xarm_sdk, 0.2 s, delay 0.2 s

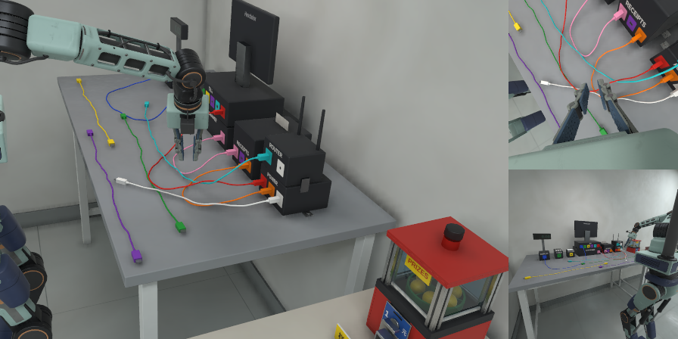R 520 -190 987, 15 40 -90, 94 -33 1, 23. Base. Camera 156 -1297 1547, 40 79 -46, 91 -41 8
arm.set_servo_cartesian([519.9, -189.6, 986.8, 179.1, -25.5, 71.3])
arm.set_gripper_position(142)
base.move(0.0, 0.0, 0.0)

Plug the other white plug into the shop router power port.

arm.set_servo_cartesian([482.5, -158.1, 973.5, 179.7, -25.4, 88.2])
